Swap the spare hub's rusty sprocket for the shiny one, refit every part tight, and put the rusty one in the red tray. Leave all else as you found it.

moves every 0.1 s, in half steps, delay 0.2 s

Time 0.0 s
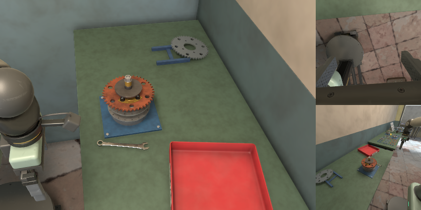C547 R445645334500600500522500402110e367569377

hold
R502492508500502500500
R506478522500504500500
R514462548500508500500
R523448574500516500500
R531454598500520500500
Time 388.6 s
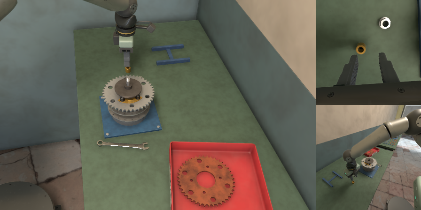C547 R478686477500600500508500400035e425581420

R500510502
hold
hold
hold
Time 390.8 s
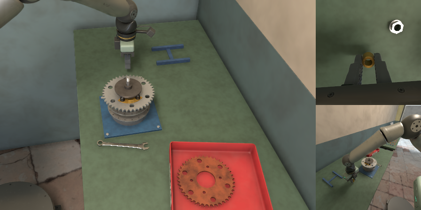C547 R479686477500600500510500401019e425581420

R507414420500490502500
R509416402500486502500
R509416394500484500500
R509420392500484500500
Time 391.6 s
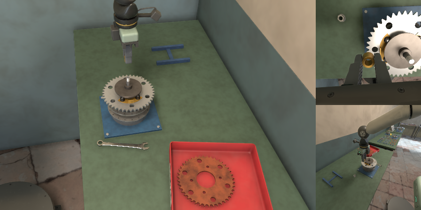C547 R483652437500600500529500404019e411560393

R505502442500492500500
R504504466500496500500
R502502486
hold
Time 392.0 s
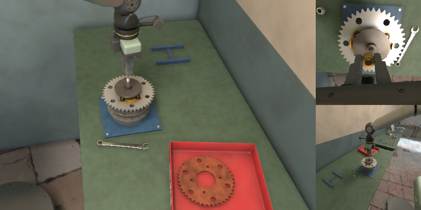C547 R484652424500600500536500407019e409558387

hold
hold
R498506500
R498512500
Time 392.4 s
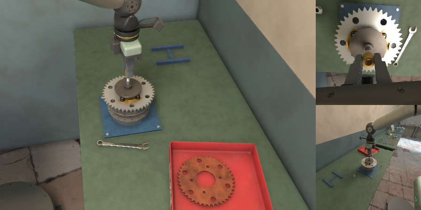C547 R484652423500600500536500407019e409558387

R500522500
R500530500
R500536500
R500536500
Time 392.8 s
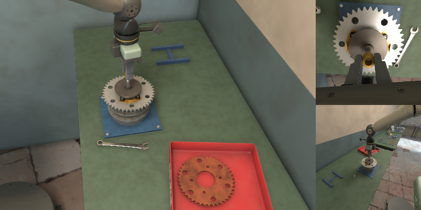C547 R484656423500600500536500407019e410559387

R500526500
R502514500
R502506500500498500500
hold
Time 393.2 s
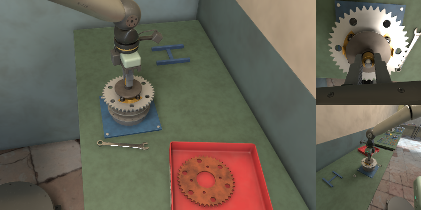C547 R484662423500600500536500407019e412560387

hold
R502502500500500500516
hold
hold
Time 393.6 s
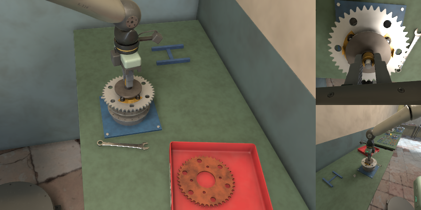C547 R484662423500600500537500407021e413560387

hold
R498492500e498498494
R500480500e494496494
R500468500e488492496
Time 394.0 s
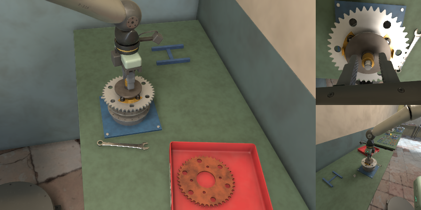C547 R484662423500600500537500407035e413560387

R500456504
R502458512500488500500
R504476526500470500500
R508492546500448500494
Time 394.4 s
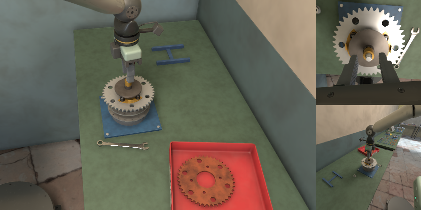C547 R484653424500600500540500408035e410559387

R513500568500426500500
R515514582500408500500
R517534590500400500500
R517556592500398498500
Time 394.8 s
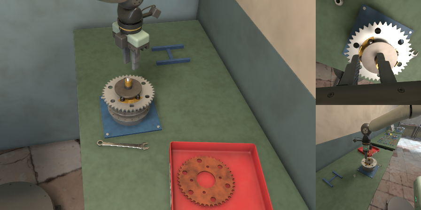C547 R486653438500600500581500441029e417564390

R517574594500396498500e566574531
R515584586500404500500
R515588574500418500500
R509586556502440498500
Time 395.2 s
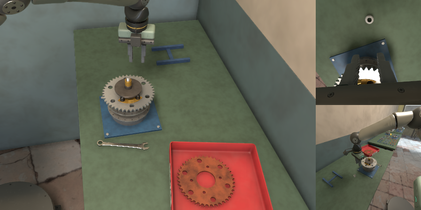C547 R490668457499600500599501514029e430579397

R504584532502464498500
R504570514500482500500
R502548506
R500526500
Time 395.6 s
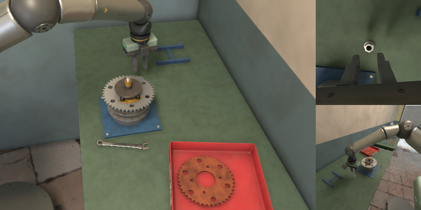C547 R492686466500600500590500544029e437592403

hold
hold
R500500500
hold
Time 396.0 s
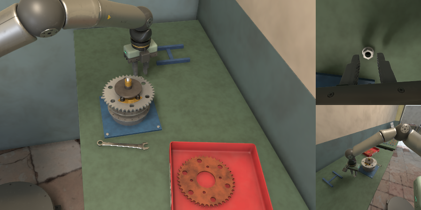C547 R492690466500600500590500544029e438594403

R500502500
R498508500
R498516498500498500500
R500526498
R500526500
R500520502
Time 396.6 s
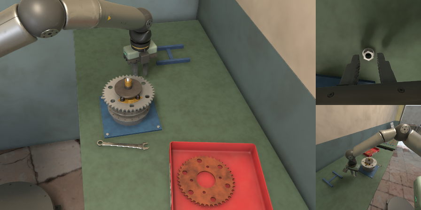C547 R491692466500600500589500545029e439595404

R500510500
hold
R500502500500500500471
hold
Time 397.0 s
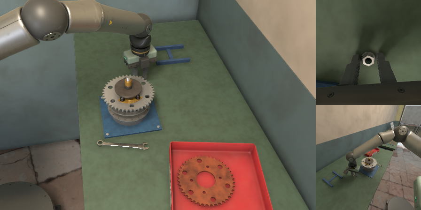C547 R491696466500600500589500545029e439596404

hold
hold
R500494500
R500484500
R500464500
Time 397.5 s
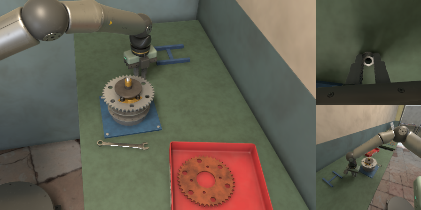C547 R491696466500600500589500545017e439596404

R500442500
R500426496e486468482
R498418490500496500500
R494418472500486500500
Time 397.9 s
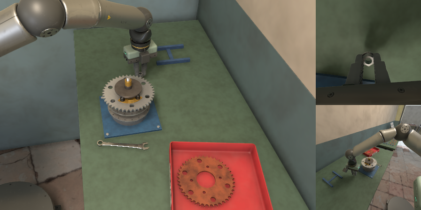C547 R491686466500600500589500545017e437591402

R490416452500474500500
R489416428500462500500
R485418410500452502500
R483426400500448502500
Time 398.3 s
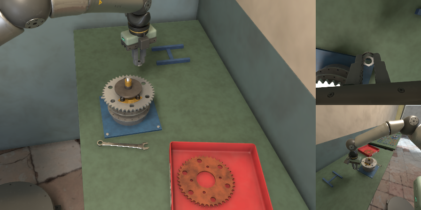C547 R490668458501600500582499558017e431579392

R481440396500446500500
R483460404500448500500e461472420
R485480416500454502500
R489496434498464502500
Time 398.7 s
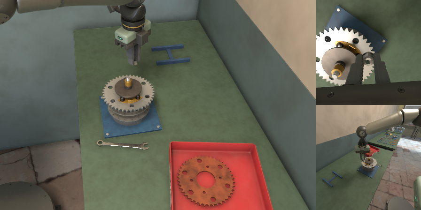C547 R486653436501600500553499585017e421570374

R492502456498476500500
R496502478500488500500
hold
hold
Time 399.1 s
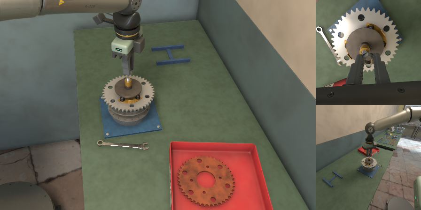C547 R484652424500600500532500595017e418569366

R500500500500500500500
hold
R500502500
R500506502
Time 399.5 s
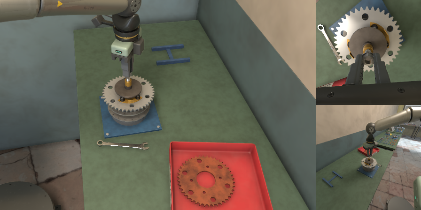C547 R484652423500600500531500595017e418569366

R500514500
R500520500
R500520500
R500514500
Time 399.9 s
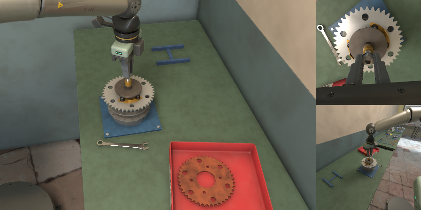C547 R484654423500600500531500595017e419570366

R500510500500510500500
R502504500500528500500
R502502500500556500500
R502504500500586500500
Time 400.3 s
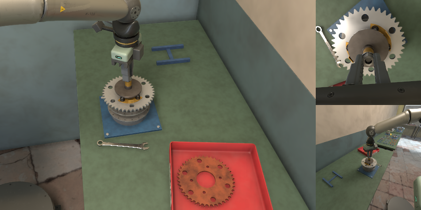C547 R483656423500600500536500593017e419569367

R502504500500604500500e488480526
R502504500500610500500
R502504500500610500500
R500504500500610500500
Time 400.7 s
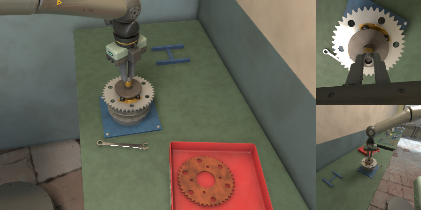C547 R484656423500600500586500552017e416565373

R500504500500612500500
R500504500500612500500
R500504500500610500500e490490526
R500504500500610500500
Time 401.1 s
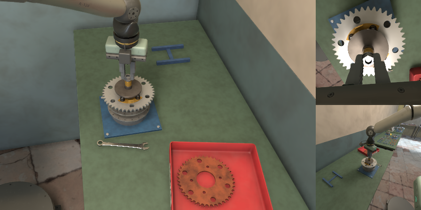C547 R484656423500600500596500471017e413561380

R500504500500612500500
R500504500500610500500
R500504500500610500500
R500504500500610502500
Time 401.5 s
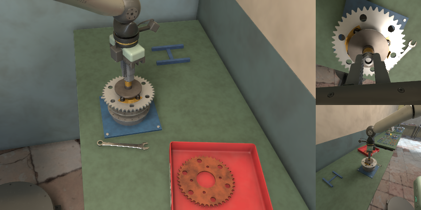C547 R484657423500600500544500410017e410559386

R500504500500610502500
R500504500500612500500e494498522
R500504500500612500500
R500504500500610500500
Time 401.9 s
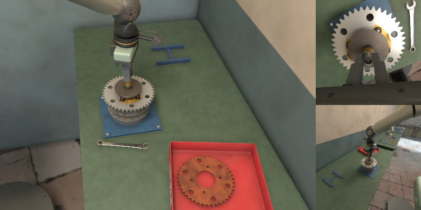C547 R484657423500600500464500407017e409558392

R500504500500610500500
R500504500500612500500
R500504500500612500500
R502504500500610500500
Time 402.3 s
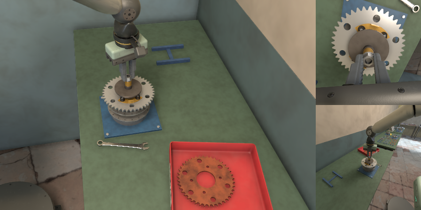C547 R484657423500600500407500464017e407557398

R502504500500610500500
R502504500500610500500e496500518
R502504500500596500500
R502502500500572500500
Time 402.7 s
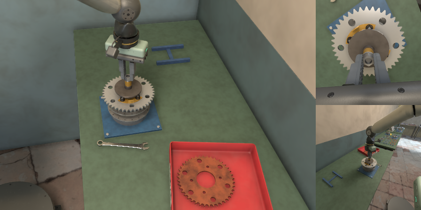C547 R484657423500600500410500545017e406557403

R502502500500542500500
R502502500500518500500
hold
hold
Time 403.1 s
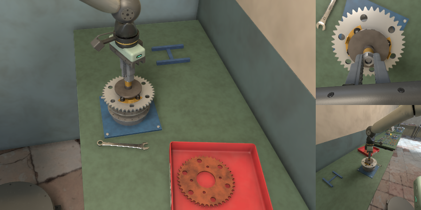C547 R483657423500600500439500579017e405557405

R502502500500500500513
hold
hold
hold
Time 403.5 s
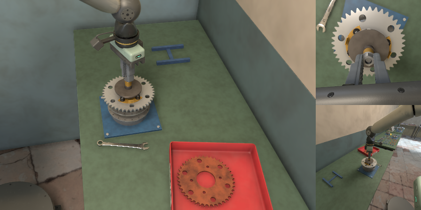C547 R484657423500600500440500580030e405557405

R500500500500498500500
R500500500500482500500
R500500500500460500500
R500500500500430500500
R500500500502406500500
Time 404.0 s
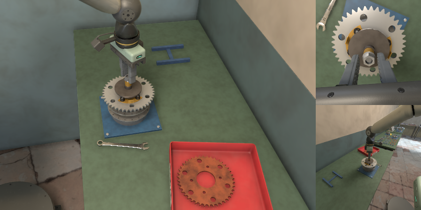C547 R484657423500600500432500573030e405557404

R500500500500396500500
R500500500500394500500
R500500502500392500500
R500500498500392500500e508502470
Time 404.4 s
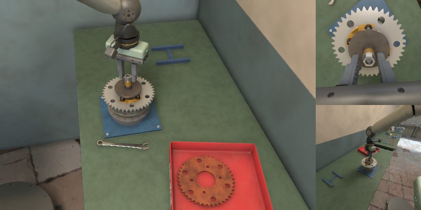C547 R484657423500600500401500512030e407557400

R500500500500392500500
R500500500500392500500
R500500502500392500500
R500502500500392500500
